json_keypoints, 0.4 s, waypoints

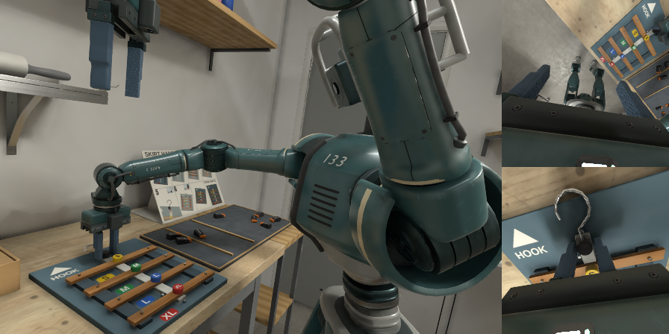R 593 -220 38, -2 0 -100, -59 -81 1, 30. L 468 112 455, 0 0 -100, 0 -100 0, 110. Base. Camera 317 542 425, -11 -98 -15, -99 9 13
{"right": {"points": [595.6, -219.7, 158.3, 607.3, -199.4, 38.0, 577.9, -239.6, 38.7]}, "left": {"points": [467.5, 112.4, 574.5, 467.7, 47.4, 454.6, 467.5, 177.4, 454.5]}, "base": [0.0, 0.0, 0.000]}

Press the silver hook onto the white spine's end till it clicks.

{"right": {"points": [595.0, -218.9, 173.0, 607.8, -198.7, 52.8, 578.3, -238.9, 53.3]}, "left": {"points": [467.4, 112.5, 574.3, 467.6, 47.4, 454.4, 467.4, 177.4, 454.3]}, "base": [-0.3, 0.3, 0.000]}
